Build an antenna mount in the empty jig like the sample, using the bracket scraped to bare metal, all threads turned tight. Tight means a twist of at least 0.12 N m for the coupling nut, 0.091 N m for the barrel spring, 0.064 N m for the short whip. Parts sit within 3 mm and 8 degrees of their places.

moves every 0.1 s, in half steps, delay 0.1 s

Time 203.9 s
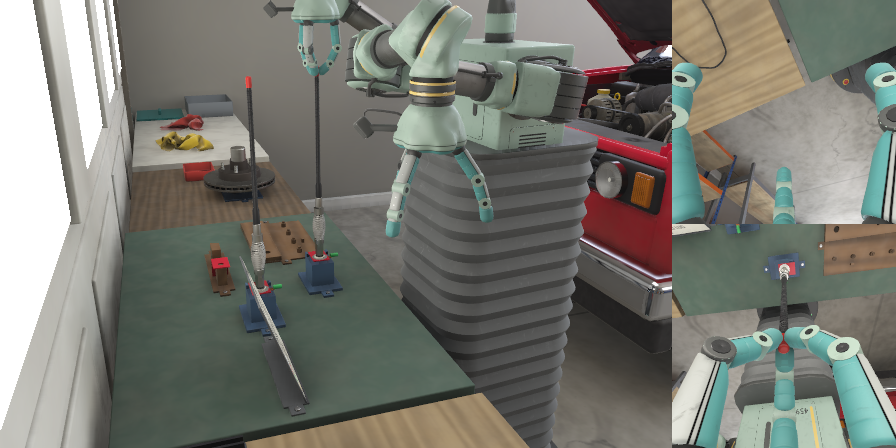C521 R489533563500600500553500585004t500490646i509504646m491506646e488492631 L531569446500600500464500593142t500582647i571459647m429459647e517525513

R503496501501632502500
R504498502501632502500
R504498502500632500500e489518490
R504498502500634500500
R504498502500634500500
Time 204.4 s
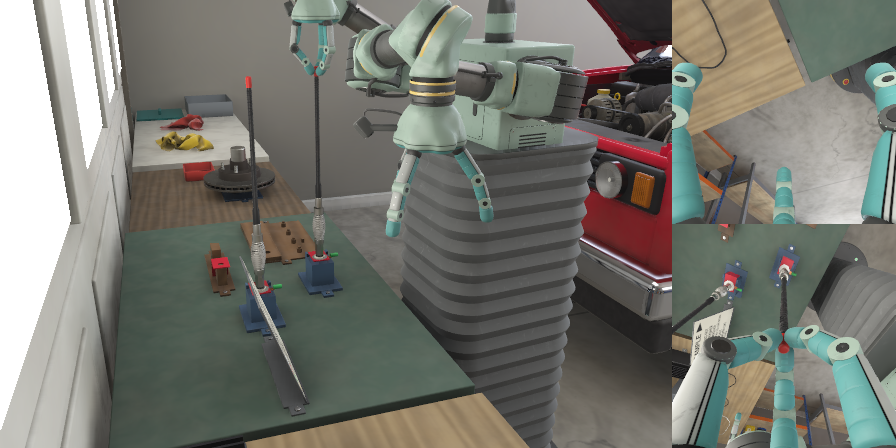C521 R489533563500600500600500496004t500490646i509504646m491506646e487495630 L531569446500600500464500593142t500582647i571459647m429459647e517525513

R501496502500632500500
R502496503500632500500i480493487m516486488
R501498502500632500500e487524487
R504498502500632500500
R504498502500632500500
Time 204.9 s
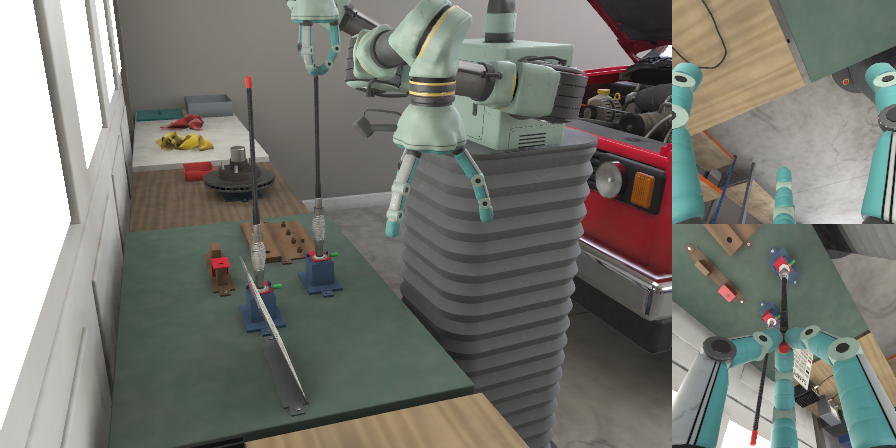C521 R489533563500600500545500411004t500490646i509505646m491505646e484499628 L531569446500600500464500593142t500582647i571459647m429459647e517525513

R504496502500632500500
R504498502500632500500
R504498502500632500500
R504498502500624500500e488530481
R503496501500586500500
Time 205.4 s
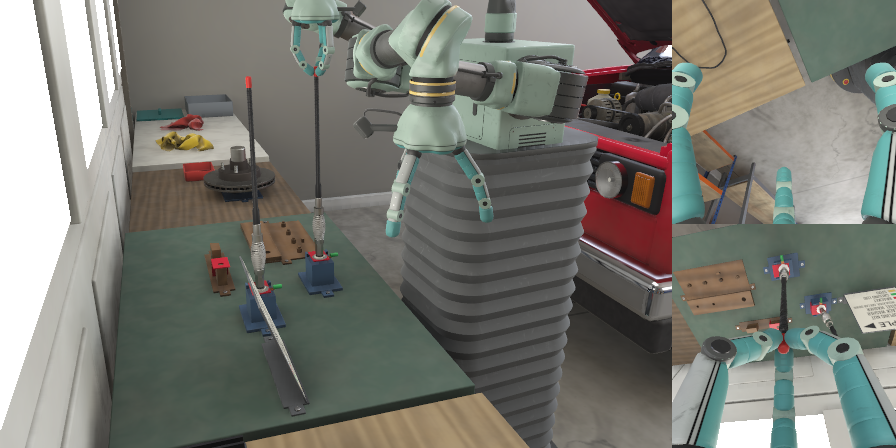C521 R489533563500600500454500411004t500490646i508505646m491505646e483503627 L531569446500600500464500593142t500582647i571459647m429459647e517525513

R503498501500542500500
hold
R502496503
hold
Rt500511494i485494491m513489491
R502496503500496500500t500504498i495498497m505496497
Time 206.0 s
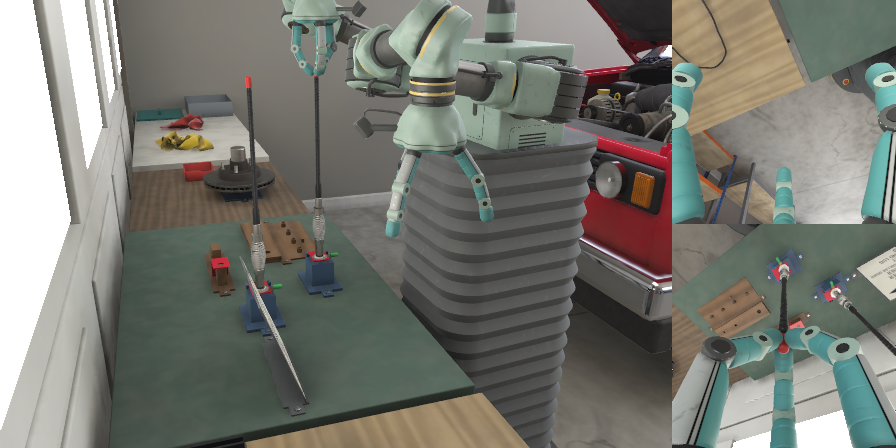C521 R489533563500600500431500428004t500490646i508505646m491505646e482505625 L531569446500600500464500593142t500582647i571459647m429459647e517525513

R502496503500490500500t500499500i501500500m499500500
R504498502500478500500t500498500i502501500m498501500
R504498502500462500500t500498500
R504498502500428500500
R502498503500396500500
